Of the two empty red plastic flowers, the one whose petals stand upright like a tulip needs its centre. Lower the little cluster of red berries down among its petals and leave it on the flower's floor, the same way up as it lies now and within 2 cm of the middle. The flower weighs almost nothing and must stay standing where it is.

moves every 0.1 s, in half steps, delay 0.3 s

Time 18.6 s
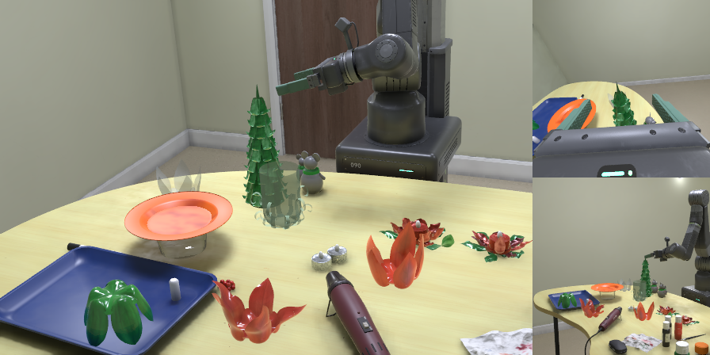C524 R508609631409528531534506594110e572517661

hold
R499500493500498497500
R496500482500498494500
R490502462499496487500
R485506439497492480500
R482510422497488475500
R480516409499486470493
R479520402497484469500
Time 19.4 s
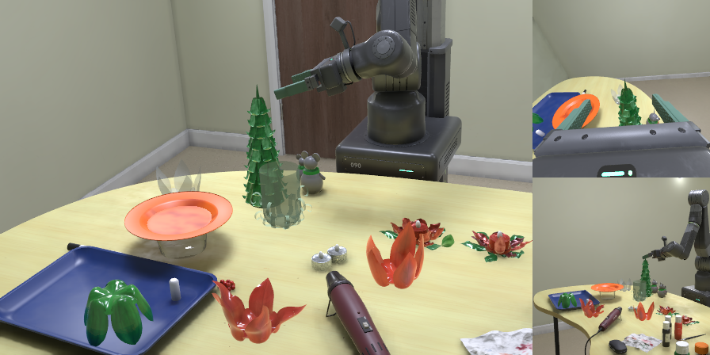C524 R506610625410535528531505595110e572517661

R478526401496484467489
R478530404496486467500
R479536405497486469489
R480538407497484469500
R480542409497484466489
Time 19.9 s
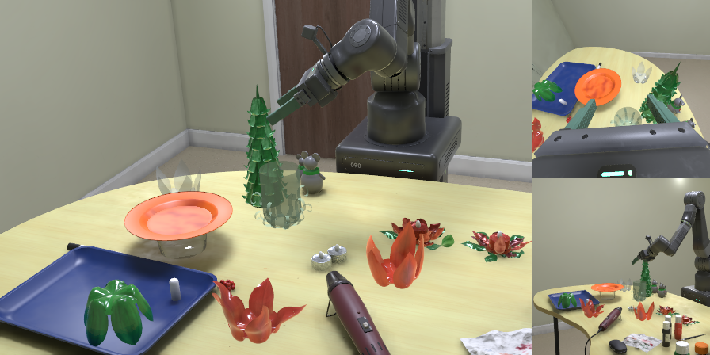C524 R501615601420557517521500598092e568519655

R480546412497486466500
R480548412497486469489
R479550417497486469500
R479554419496486467489
R478560424496488473500
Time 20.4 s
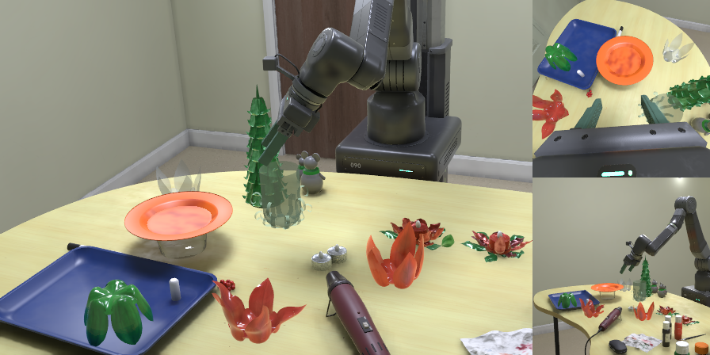C524 R494628573443582505505497600061e561527639

R475562429497490480496
R470566436499494490500
R466570443
R469572455
R470568470
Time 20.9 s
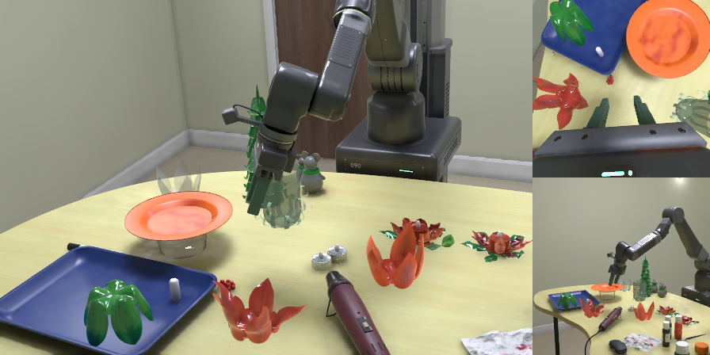C524 R488643552463593499495499600044e551542622

R477552486
R484534496
R492518500499500499500
hold
hold
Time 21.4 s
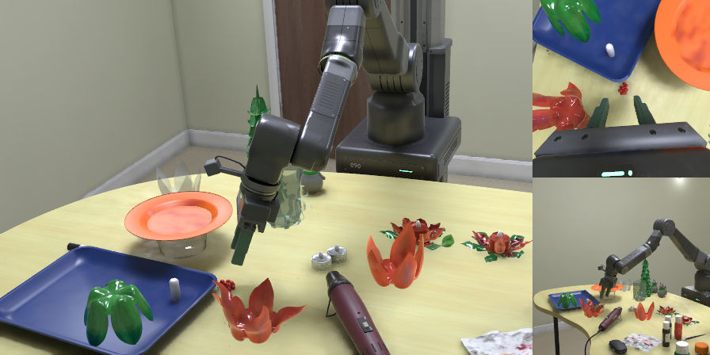C524 R480661541464593498494499600044e543559609

hold
R501498501
R501498501
R503496503
hold
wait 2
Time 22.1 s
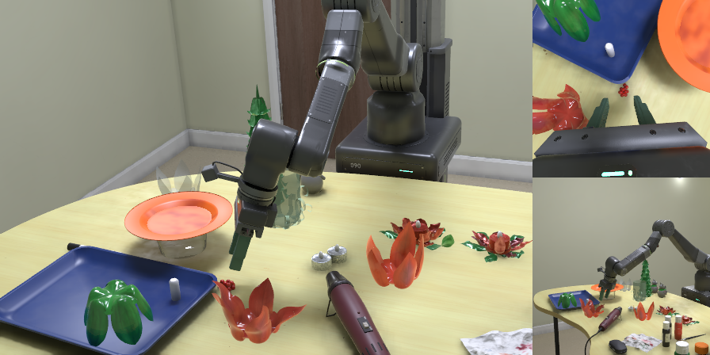C524 R479664541465594498494500600044e542560608

R497508503
R494520506500498500500
R489536506
R484546507
R484546504
R486536503
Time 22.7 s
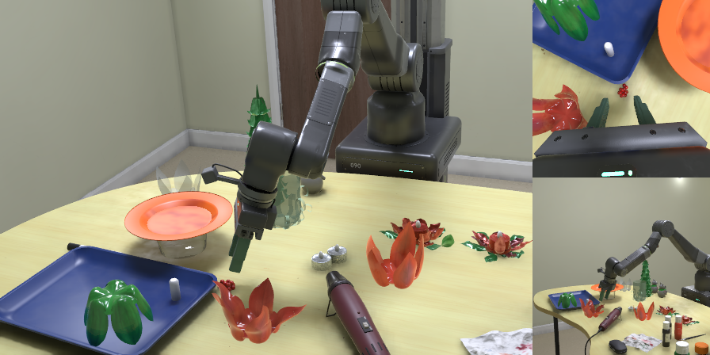C524 R479665541465594498494500600044e542561608

R492526503
R493516501
hold
hold
R501498501500498500478
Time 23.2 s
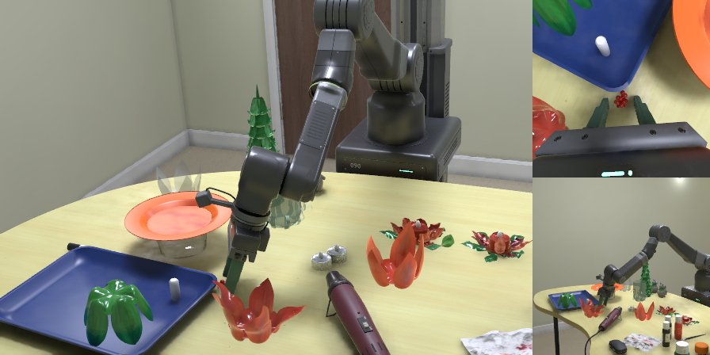C524 R475677542465594498493500600044e538568605

R501500501
hold
hold
hold
hold
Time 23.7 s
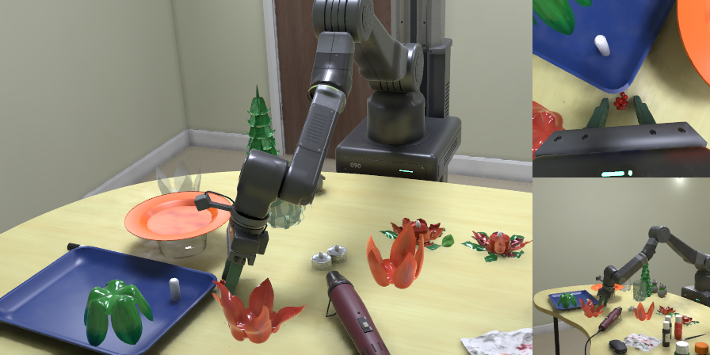C524 R474678542465594497492500600044e537569605

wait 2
R507486501
R516472501
R527450504
R535432504
R544416504500498500500
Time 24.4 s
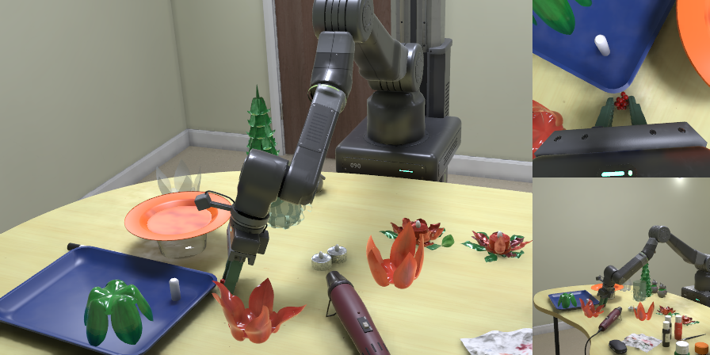C524 R475677542465594497492500600026e538568605

R551410503500494500500
R559410500500490500500
R566418499500488500500
R578430496500488500500
R588444497500488500500
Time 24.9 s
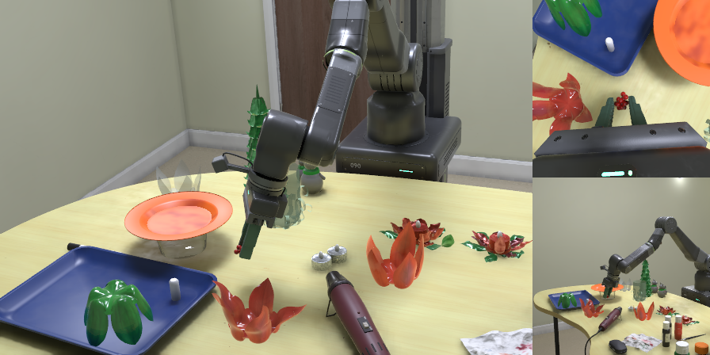C524 R485658543465594496490500599026e546554612

R598462499500488500500
R603476499501488499500
R607488497503488489500
R610498497507488479500
R610510500509488472500
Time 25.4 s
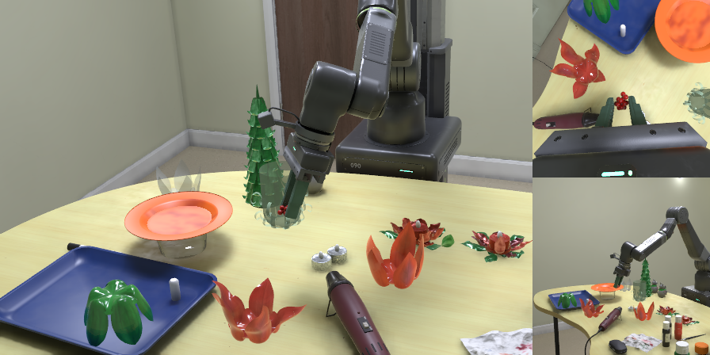C524 R505641542465593492479500598026e560541620

R610518500509490469500
R600524502510494470500
R583528502509498475500
R555526502504500484500
R531520503501500493500
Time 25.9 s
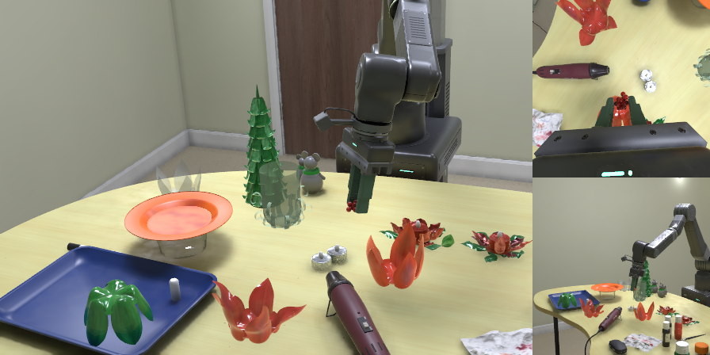C524 R538642541484599495467500595026e570538622

R514510503
hold
hold
hold
hold
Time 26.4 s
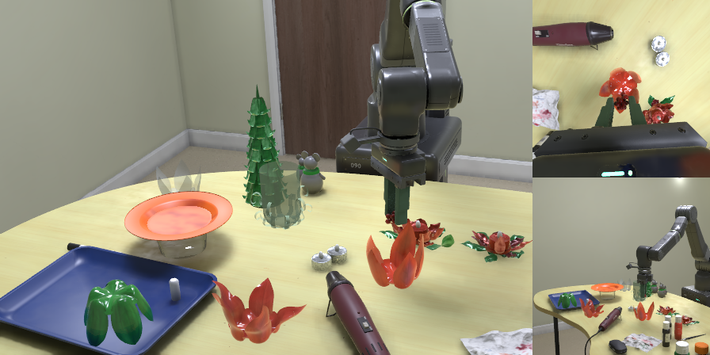C524 R552648541497600499466500594026e573541619

R497500503
hold
R497498503
hold
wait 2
R500510503500502500500
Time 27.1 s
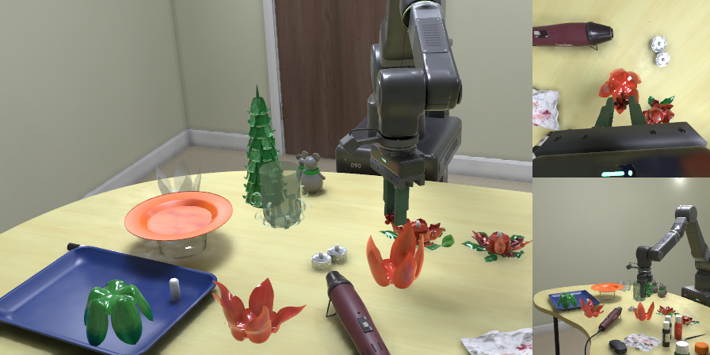C524 R552648541497600499467500594026e573541619

R500522503500506500500
R500538503500510500500
R501550504500512500500
R501556504500510500500
R500556503499508499500
R499556501
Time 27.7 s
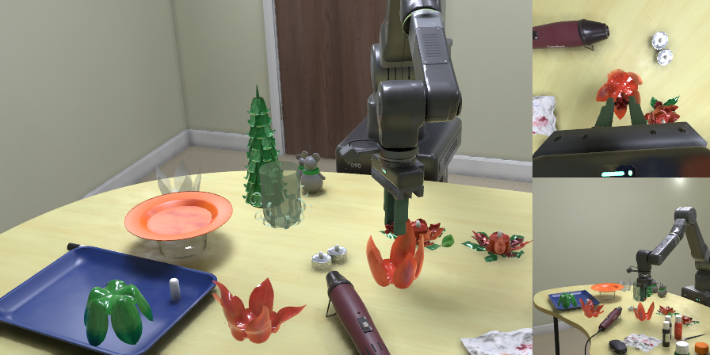C524 R552655541497600499472500596026e573543616

R500552503
R500540503
R500528503
R499520501
R499514501
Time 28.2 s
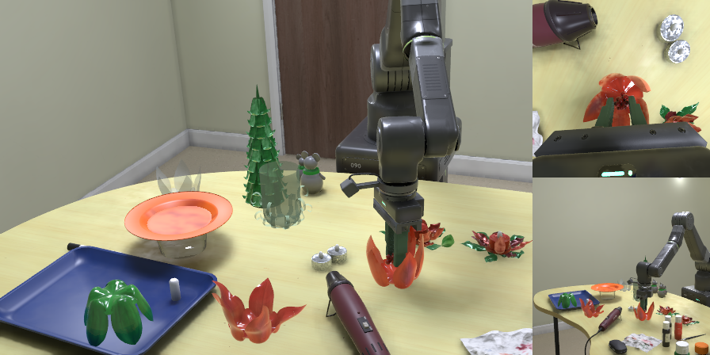C524 R552670541497600499477500597026e572550610

R500506503
R500500503
hold
hold
R500498500500500500510
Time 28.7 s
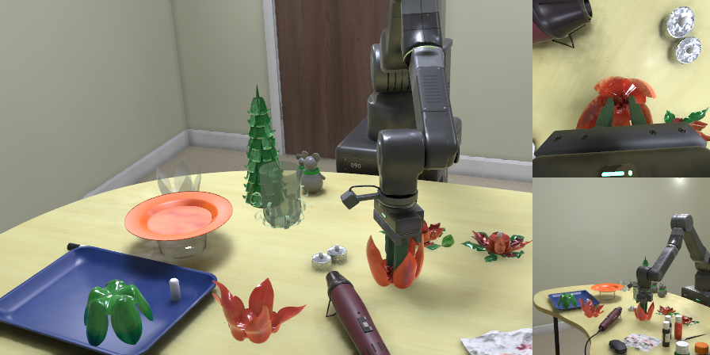C524 R552675541497600499476500597026e572553607

hold
R500498503
hold
R500492503
R499484501
R499468501
R500450503
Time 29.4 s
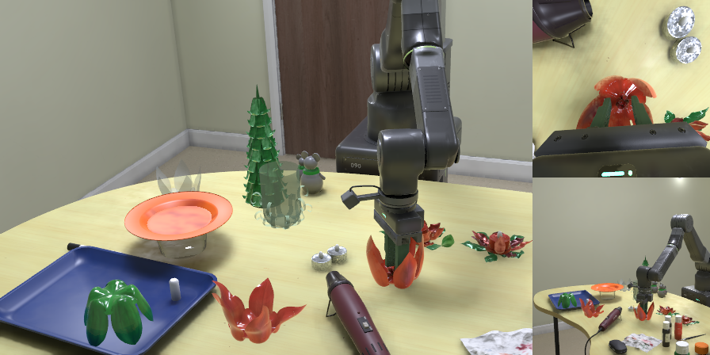C524 R552675541497600499476500597036e572553607

R500432503
R501418501
R501412501499500504534
R501416504497498511500
R501424504496496521500
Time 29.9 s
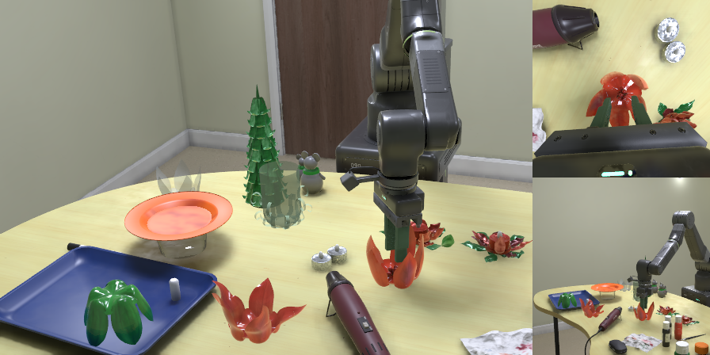C524 R552666541497600499476500597036e573547612

R503432503493496527500
R506440503493496527500
R507450504493496524500
R507462504494496520500
R506476506497498514500
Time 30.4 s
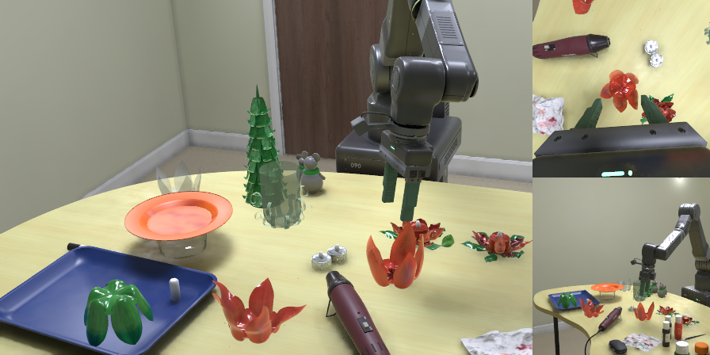C524 R553642542483598495474500597070e577537623

R503486503499498507500
hold
hold
R500498503
hold
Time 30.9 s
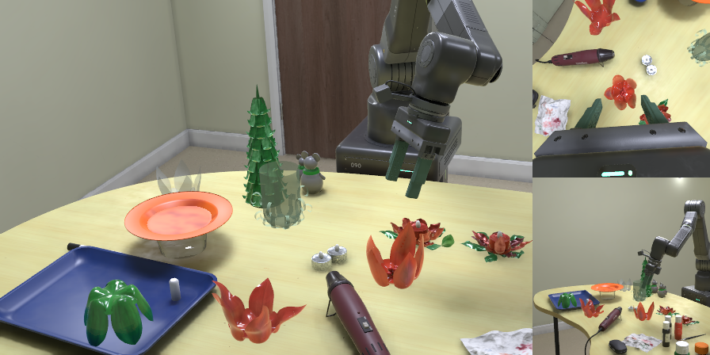C524 R555633542468594490471500596070e581533628

hold
hold
hold
hold
hold
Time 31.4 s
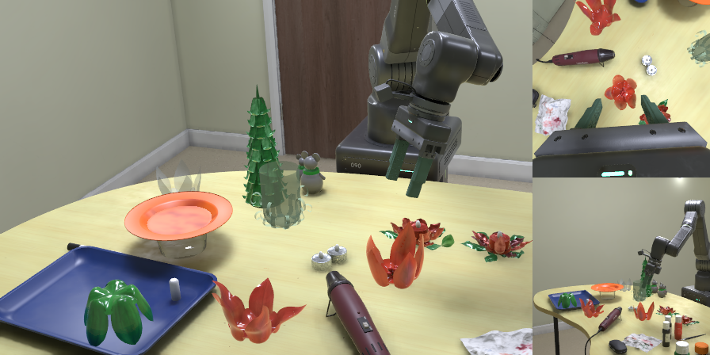C524 R555633542468594490471500596070e581533628

hold
hold
hold
hold
hold
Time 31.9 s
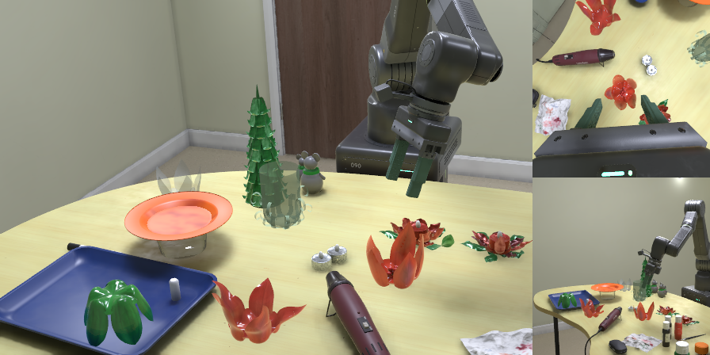C524 R555633542468594490471500596070e581533628

done
